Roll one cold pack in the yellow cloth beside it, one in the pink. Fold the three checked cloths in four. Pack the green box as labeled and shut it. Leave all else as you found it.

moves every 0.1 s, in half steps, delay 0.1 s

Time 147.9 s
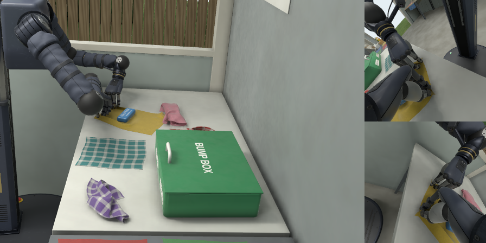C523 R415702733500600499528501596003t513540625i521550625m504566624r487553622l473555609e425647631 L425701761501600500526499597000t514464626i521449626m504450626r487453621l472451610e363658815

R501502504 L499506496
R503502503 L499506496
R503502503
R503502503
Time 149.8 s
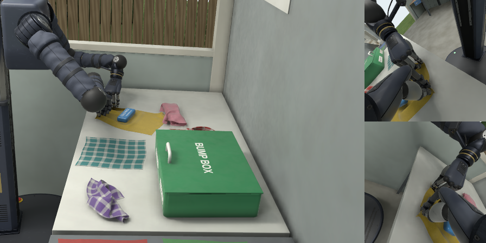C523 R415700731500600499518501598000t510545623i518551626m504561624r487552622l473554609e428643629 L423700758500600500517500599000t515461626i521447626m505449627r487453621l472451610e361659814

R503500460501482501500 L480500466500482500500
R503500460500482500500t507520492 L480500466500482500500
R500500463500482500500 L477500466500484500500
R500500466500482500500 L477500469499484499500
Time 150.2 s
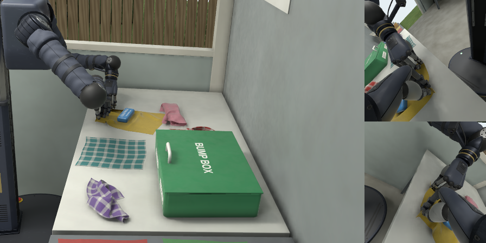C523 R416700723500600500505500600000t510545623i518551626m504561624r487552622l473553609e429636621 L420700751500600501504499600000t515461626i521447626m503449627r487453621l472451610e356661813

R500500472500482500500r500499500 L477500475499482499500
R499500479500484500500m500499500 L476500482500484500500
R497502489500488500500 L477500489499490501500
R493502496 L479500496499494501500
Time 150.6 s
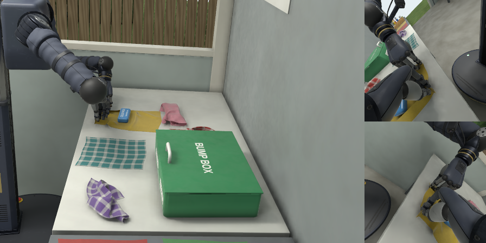C523 R416700717500600500492500600000t510545623i518551626m504561624r487551622l473553609e430630617 L415700745500600500492500600000t514461626i521447626m503449627r487453621l472451610e350663811

R486500500 L479500499500498500500
R480500500499502501500i501484494 L479500499500502500500
R477500500 L479500499500504500500
R475500500500502500500e494508500 L480500500500504500500
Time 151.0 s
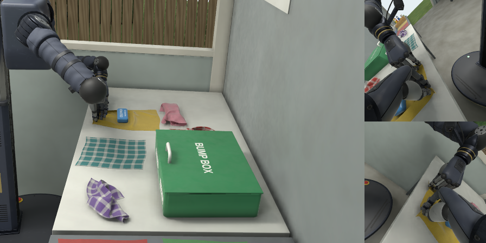C523 R413700716500600500490500600000t510546623i519551626m504561624r487551622l473553609e430630617 L410700744500600500490500599000t514461626i521447626m503449627r487453621l472451610e346663812

R479500501t507518492l500499500 L484500501
R486500500500502500500m500498499 L487502501
R492500500
Rt507513495
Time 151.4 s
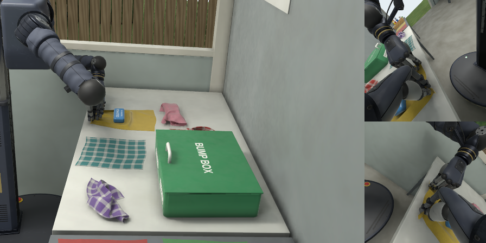C523 R409700716500600500492500600000t510552621i521543623m504562624r487551622l473552609e429632617 L407700745500600500491500600000t514461626i521447626m503449627r487453621l472451610e344662813

R500500500i498494497
hold
hold
Ri501493497
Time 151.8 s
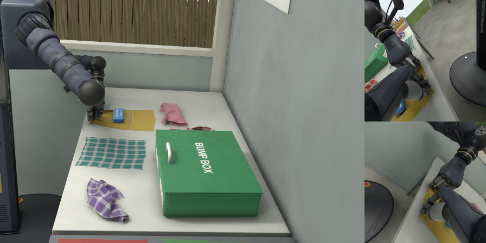C523 R409700716500600500492500600000t508553621i519542623m504563624r487551622l473552609e428632616 L407700744500600500491500600000t514461626i521447626m503449627r487453621l472451610e344662813

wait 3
R500492500500500503500 L500492500500500503500e504504496
R503482500500500506500 L503482500500500506500e511504494
R507472501500500508500 L508472500500500508500
R513466501499500513500 L511466503499500513500
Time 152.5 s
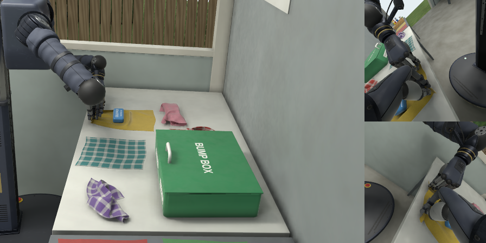C523 R409698716498600500492500600000t508553621i519542622m504563624r487551622l473552609e429631616 L407698744498600500491500600000t514461626i521447626m503449627r487453621l472451610e345663812

R516464501499500516500 L514462503499500516500
R521462501499500516500 L518462501499500516500
R525464503499500516500 L527462501499500516500
R531466503499500516500 L531464503499500516500
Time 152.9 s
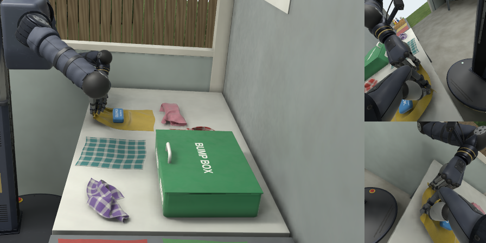C523 R412691717488599499492500600000t508553621i519542622m504563624r487551622l473552609e433624616 L409691745488599499491500600000t514460625i521448626m503449627r487453621l472451610e353662812

R535470504499500516500 L535468504499500516500
R540472503499500516500 L538474504499500516500
R541478504499500516500 L541478504499500516500
R544482504499500516500 L544482504499500516500
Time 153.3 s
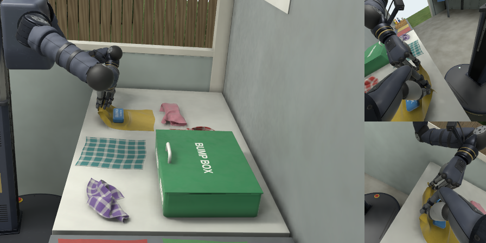C523 R419684717477597498492500600000t508553621i519542622m504563624r487551622l473552609e436618617 L416684746477597498492500600000t514460625i521449626m503449627r487453621l472451610e364661810

R544486504499500516500 L547486504500500514500
R547490504499500516500 L547490504500500514500
R547496504499500516500 L545496506499500516500e551480489
R547502504499500516500 L545502506497500514500e549474496
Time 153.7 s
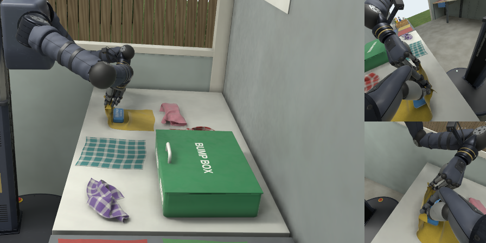C523 R428681718466594497492500600000t508553621i519542622m504563624r487551622l473552609e438617620 L425681747466594497492500600000t514460625i521449626m503449627r487453621l472451610e376658806

R545508506500500514500 L547506507499500513500e548474491
R547510504500502514500 L547508504500500514500
R544514504499502516500 L545514503499500516500
R542520503499500516500e510516535 L544518504499500516500
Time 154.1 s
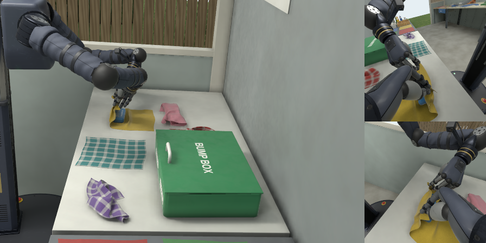C523 R437682719455589497492499600000t508553621i519542622m504563624r487551622l473552609e439620624 L435682748455589496492500600000t514460625i521449626m503449627r487453621l472451610e386653804

R541526504499500516500 L540526506500500514500
R537532503499500516500 L535532504500500514500
R528536503499500516500 L530536501499500516500e541476470
R523538503499500516500 L524536501499500516500e541470476
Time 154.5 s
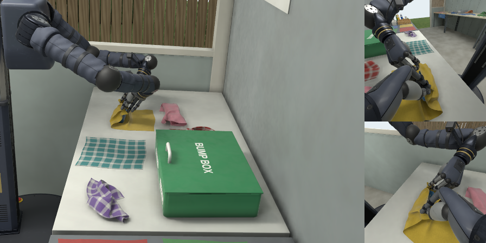C523 R446687720445583496492499600000t508553621i519542622m504563624r487551622l473552609e441624632 L443687749445583495492500600000t514460625i521449626m503449627r487453621l472451610e396649797

R518538501497500514500 L518538501500500514500e540470475
R513538501497500514500 L514538503499500513500e535472470
R507532501499500510500 L508532503499500510500
R503524500499500507500 L503532503501500507500i498514494
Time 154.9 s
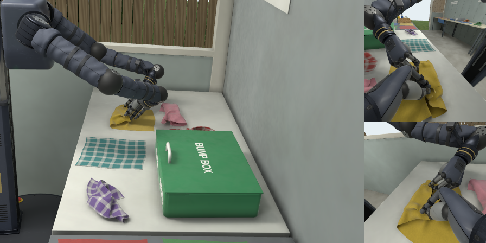C523 R449694720436576495492500600000t508553621i519542622m504563624r487551622l473552609e441630641 L447693749436577494492501600000t515459625i522448626m503450627r487453621l472451610e404642791

R504512501 L497524500
Lt498482492
R500500500
hold
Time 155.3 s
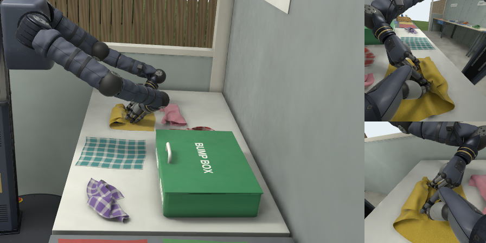C523 R450698720433574495492500600000t508553621i519542622m504563624r487551622l473552609e440632644 L448698749433574495492500600000t516452623i521445627m504456624r487453621l472451610e407641787

hold
L500500500
hold
hold
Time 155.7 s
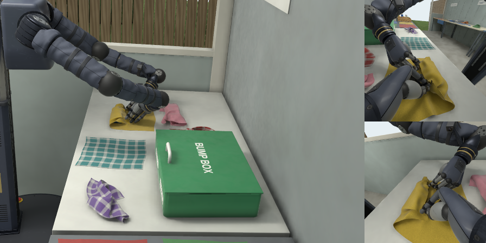C523 R450698720433574495492500600000t508553621i519542622m504563624r487551622l473552609e440632644 L448698749434575495492500600000t516452623i521445627m504456624r487453621l472451610e407641787

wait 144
Rt508511495l500501500 L499500501t501483492m501502498
R500500497t508501499i501501500m500499500r500505500l499505501 L500500503t501494496i500509496m500495500r500494501l499494500
R500500494t507484503i502515503m500503500r500512500l498512501 L500500506t500512500i500495498m499483502r500488501l498484501
R500500494t506473504i501523504m500506501r500517500l500513500 L499500507t499523501i500488499m499479503r499480501l499477501
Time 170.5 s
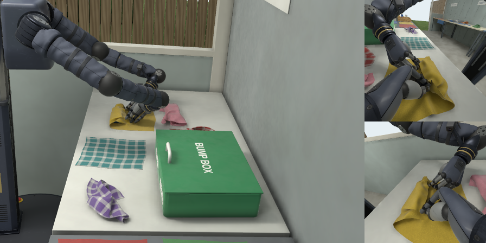C523 R450698720433574495492500600000t509552621i519542623m504563624r487553622l472555610e440632644 L448698750434575495492500600000t516452623i521444627m504454623r487450622l472448610e407641787

R501500493t506471504i502528503r500512500l500515500 L499500507i500485500m500484502r500484500l501484500
R500500492r500508500l501510499 L499500507t499515501i500490500m500488500r500489499l501490499
R500500492t502492500 L500500508l501497498
R501500493t500499500i500502500 L499500507l500499499
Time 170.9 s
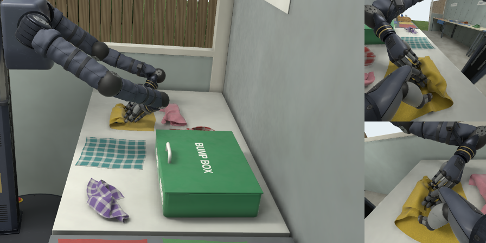C523 R450698718433574495492500600030t515524624i521569626m504569625r487568622l472571610e440632643 L447698751434575495492500600027t515474624i521431626m504434625r487432621l472429610e406641788

R500500494t500501500 L500500506m500499500
L499500504
Rt500501500
hold
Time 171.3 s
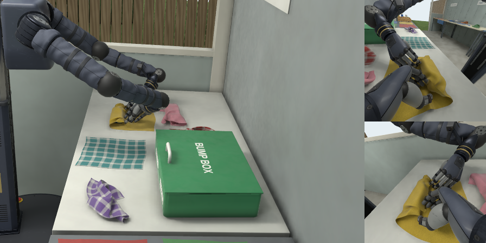C523 R450698717433574495492500600030t515524624i521569626m504569625r487569622l473572609e440632642 L447698752434575495492500600029t515475624i521431625m504431625r487431621l472428609e406641788

hold
R503494500501500499500t500492500i500508500m500509500r500508500l500508500 L503494500t500509500i500491500m500491500r500491500l500492500
R507488499501500496500t500489500i500511500m500512500r500511500l500509500 L507488501500500497500t500511500i500489500m500488500r500488500l500489500
R511480497501500493500r500510500l500508500 L511480503500500492500t500510500
R514476497500500492500l500505500 L514476503501500490500
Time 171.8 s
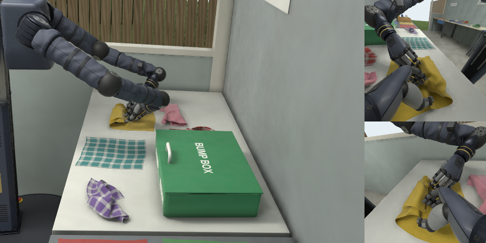C523 R451696717435576495492500600046t515517624i521578626m504578625r487578622l473579609e440631641 L448696752435576495492500600046t515483624i521422625m504422625r487422621l472420609e407641789

R518476499499500490500 L517476503501500490500
R521480499500500489500t500499500e508476492 L520480503500500489500
R523488497503500483500 L523488503500500483500
R525494497503500477500 L524494504501500479500
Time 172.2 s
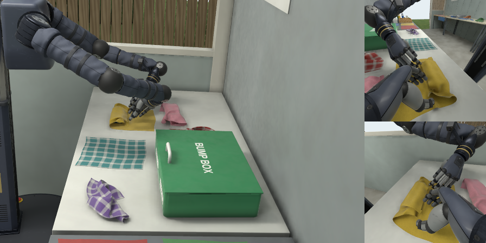C523 R455692717441581495492500600052t515514624i521580626m504581625r487581622l473583609e441628639 L452692753441581495492500600051t515486624i521420625m504419625r487419621l472417609e406640792

R525496497503500475500 L524496501503498475500
R525496497501500473500 L524496501503500472500
R525498497501500470500 L525498503503500472500
R527498499503500472500 L528498503503500472500
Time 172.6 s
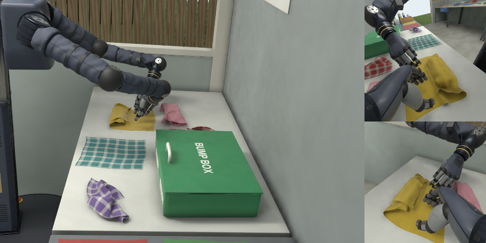C523 R462692716458590497492500600052t515513624i521580626m504581625r487581622l473583609e442624635 L458691754458591497492500600052t515486624i521420625m504419625r487419621l472417609e405640795

R530498499503500472500 L528500503501500473500
R531500497501500473500 L530500501500500472500
R531500497501500473500 L531500503501500470500
R533500499503500472500e501488490 L533500504503500472500
